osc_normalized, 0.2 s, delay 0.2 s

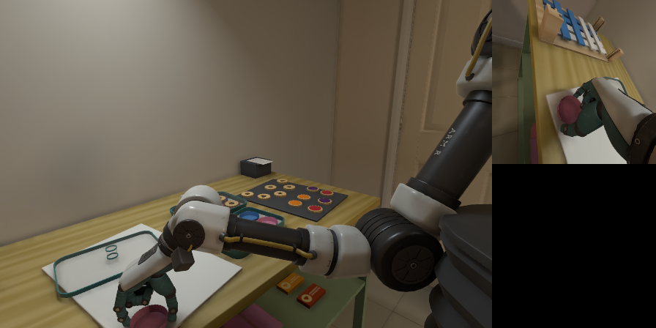R 572 -202 26, 0 0 -100, 99 11 0, 43, tips 15 6 125, 15 84 126, 6 43 73, -10 40 66, -21 39 59. Base. Camera 384 191 411, 1 -97 -26, -100 0 -3

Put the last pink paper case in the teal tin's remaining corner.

[0.000, 0.000, 0.000, 0.000, 0.000, 0.000, 0.45, 0.000, 0.000, 0.000, -0.001, -0.011, 0.000, 0.000, 0.000, -0.009, 0.001, 0.005, -0.014, -0.006, 0.006, -0.005, 0.000, 0.000, 0.000]
